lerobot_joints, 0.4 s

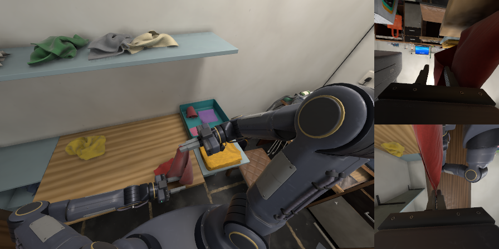R joints -40 12 -58 128 62 86 -139, 317 -83 1153, 0 98 -21, -100 0 0, 2. L joints 53 89 43 128 43 4 12, 290 -63 892, 4 -98 -20, 100 4 0, 38. Torso joints 559. Base. Camera 49 -22 1573, 65 -19 -73, -28 -96 0
{"right_j1.pos": -39.5, "right_j2.pos": 11.7, "right_j3.pos": -58.4, "right_j4.pos": 127.6, "right_j5.pos": 62.4, "right_j6.pos": 85.7, "right_j7.pos": -139.4, "right_grip.pos": 2, "left_j1.pos": 52.8, "left_j2.pos": 89.5, "left_j3.pos": 42.9, "left_j4.pos": 128.5, "left_j5.pos": 43.3, "left_j6.pos": 3.7, "left_j7.pos": 11.7, "left_grip.pos": 35, "t1.pos": 559.4, "forward.pos": 0.0, "left.pos": 0.0, "turn_left.pos": 0.0}

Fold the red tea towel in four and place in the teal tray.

{"right_j1.pos": -39.5, "right_j2.pos": 11.7, "right_j3.pos": -58.4, "right_j4.pos": 127.6, "right_j5.pos": 62.4, "right_j6.pos": 85.7, "right_j7.pos": -139.4, "right_grip.pos": 0, "left_j1.pos": 52.8, "left_j2.pos": 89.4, "left_j3.pos": 42.8, "left_j4.pos": 128.4, "left_j5.pos": 43.2, "left_j6.pos": 3.8, "left_j7.pos": 11.7, "left_grip.pos": 17, "t1.pos": 559.4, "forward.pos": 0.0, "left.pos": 0.0, "turn_left.pos": 0.0}
